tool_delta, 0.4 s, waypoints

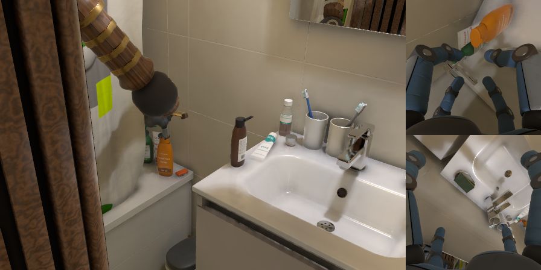R 578 242 781, 0 100 0, -76 0 64, 195, tips 0 -110 179, 109 0 179, 0 109 179, -109 0 179. L -181 700 1435, -12 79 60, 58 55 -60, 61, tips 0 40 179, 40 1 179, 0 -40 178, -40 0 178. Camera 1517, 1 46 89, 100 -2 0

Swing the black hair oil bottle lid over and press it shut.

R501500459500500500500 L511478468500500500501t500500500i501500500m500500500r500500500
